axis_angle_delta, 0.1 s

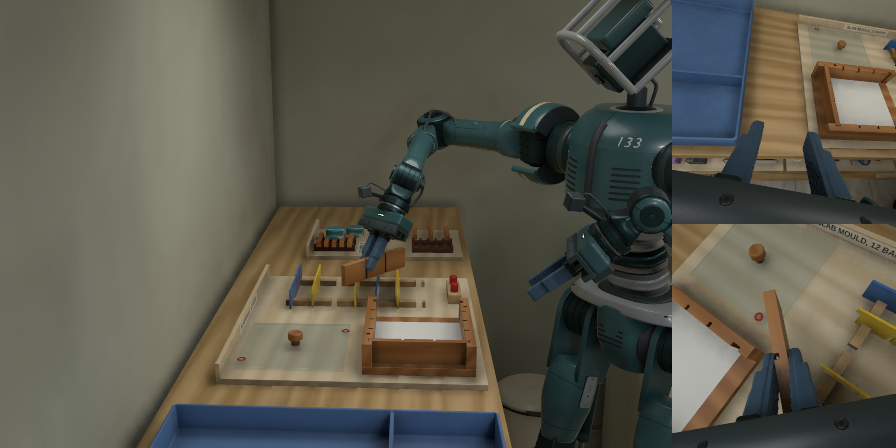R 448 -340 131, 58 9 -81, 15 -99 1, 11. L 489 185 240, 50 -57 -65, -75 -66 0, 40. Base. Camera 1451 1065 702, -53 -80 -27, -83 55 -2

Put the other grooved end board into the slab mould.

right position: -0.3 2.3 0.2; rotation: 0.00 0.00 -1.00 10.0; gripper: 0.0
left position: 0.0 0.0 0.0
base: 0.0 0.0 0.0
